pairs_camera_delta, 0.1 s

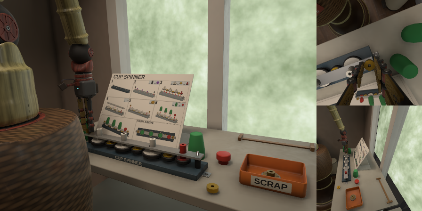R -269 81 885, 4 98 21, -64 -13 76, 27. Camera 338, -4 -98 -21

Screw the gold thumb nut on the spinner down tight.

position x=+0 y=+0 z=+0 rotation rx=+0.4 ry=+10.8 rz=+2.3 grip=-9
